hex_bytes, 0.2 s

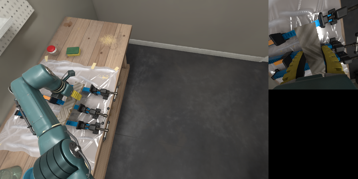R -336 590 191, 0 100 0, 96 0 -27, 50. Base. Camera 732, 0 93 36, 100 0 0

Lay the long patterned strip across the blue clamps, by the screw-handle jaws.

8138189A1800800800903800800800
